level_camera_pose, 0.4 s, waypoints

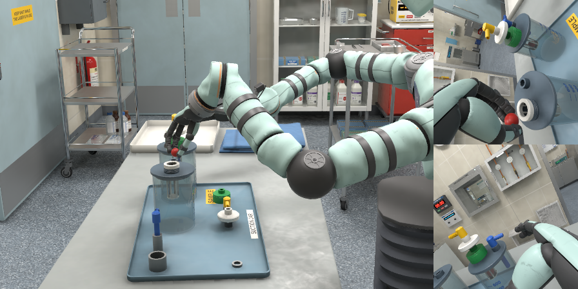R -15 439 1534, -34 24 -91, -94 0 35, 81, tips 13 -31 89, 18 110 90, 3 110 91. L -99 414 1255, -34 91 -25, 58 -1 -82, 14, tips 13 -25 104, 17 -53 105, 3 -52 105. Base. Camera 620, -1 30 95, 100 2 0
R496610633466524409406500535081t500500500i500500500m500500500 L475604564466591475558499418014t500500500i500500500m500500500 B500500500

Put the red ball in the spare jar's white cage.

R496610634 L472605568465591476557500418000t501496499i500503499m500501500 B500499500
